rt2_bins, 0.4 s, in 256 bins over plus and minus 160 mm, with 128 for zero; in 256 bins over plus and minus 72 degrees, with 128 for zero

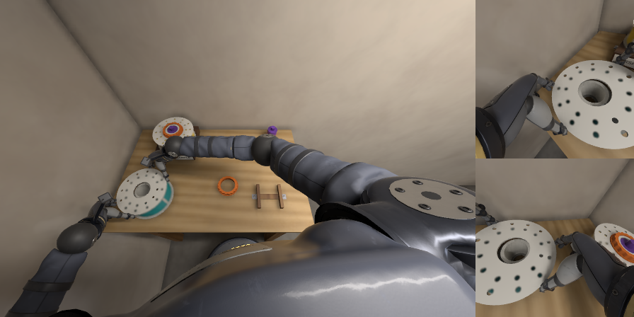R 539 190 96, -22 29 -93, 84 54 -3, 94, tips 15 -8 124, 23 101 125, 6 101 125, -10 40 66, -21 40 60. L 427 339 92, 22 -30 -93, -74 -67 3, 93, tips 9 8 123, 22 -103 125, 6 -98 126, -10 -41 64, -21 -40 58. Base. Head -20 57. Camera 116 -22 715, 51 -19 -84, -34 -94 0

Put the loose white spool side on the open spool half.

0 128 130 127 128 128 128 46 128 128 128 129 128 128 128 128 128 128 128 128 128 128 128 128 129 127 128 128 129 47 128 128 128 128 128 128 128 128 128 128 128 128 128 128 128 128 128 128 128 128
